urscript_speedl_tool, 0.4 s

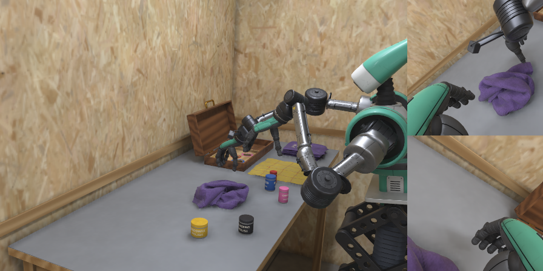R 113 592 1680, 1 100 -1, -73 1 68, 62, tips 15 8 125, 21 85 126, 4 85 125, -12 86 122, -27 88 109. L 223 442 1430, 0 100 0, 89 0 -46, 96, tips 15 12 123, 21 -106 124, 4 -106 125, -12 -107 122, -28 -104 102. Base. Camera 690, 1 26 96, 100 -2 0

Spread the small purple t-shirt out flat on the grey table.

speedl(in_tool([0.020, 0.005, 0.019, 0.01, 0.00, -0.03]), a=5) # right
rq_move(91) # right
set_thumb([0.000, 0.000, 0.000]) # right
set_index([0.000, 0.000, 0.000]) # right
set_middle([0.000, 0.000, 0.000]) # right
set_ring([0.000, 0.000, 0.000]) # right
set_little([0.000, 0.000, 0.000]) # right
speedl(in_tool([0.000, 0.000, 0.000, 0.00, 0.00, 0.00]), a=5) # left
rq_move(0) # left
set_thumb([0.000, 0.000, 0.000]) # left
set_index([0.000, 0.000, 0.000]) # left
set_middle([0.000, 0.000, 0.000]) # left
set_ring([0.000, 0.000, 0.000]) # left
set_little([0.000, 0.000, 0.000]) # left
set_base([0.000, 0.000, 0.000])
